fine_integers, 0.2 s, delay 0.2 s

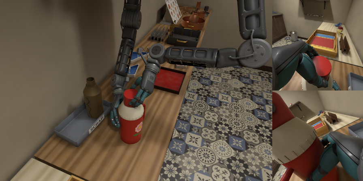R 393 78 109, -1 88 -48, 100 1 1, 96, tips 15 -18 121, 21 106 124, 4 104 126, -12 100 122. L 390 107 267, 50 -34 -80, -58 -82 -1, 68, tips 16 0 125, 23 -83 126, 6 -82 125, -10 -43 56. Base. Camera 815 550 802, -55 -55 -63, -72 70 3
39318,7797,10915,-15516,-15803,-9282,9600,1529,-1763,12074,2077,10591,12398,414,10387,12596,-1227,10028,12245,38968,10749,26742,26788,-8583,9062,6796,1608,49,12467,2344,-8265,12573,551,-8230,12510,-998,-4318,5614,0,0,0

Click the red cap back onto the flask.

38604,1848,14335,-15534,-15802,-9268,9600,1485,-2861,11340,2076,12131,11373,413,12113,11605,-1226,12166,11187,36852,12120,29926,26801,-8573,9036,9600,1516,1171,12307,2345,-10468,12482,655,-10408,12479,-993,-4115,6416,0,3,-6
